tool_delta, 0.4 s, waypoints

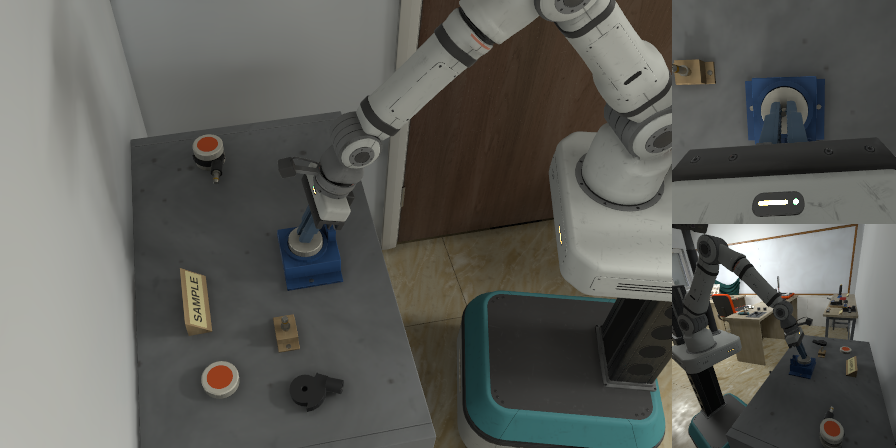R -55 1019 799, -38 92 -10, -25 0 97, 7. Base. Camera 1094, 0 78 63, 100 0 0

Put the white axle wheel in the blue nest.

R498500503500500500512
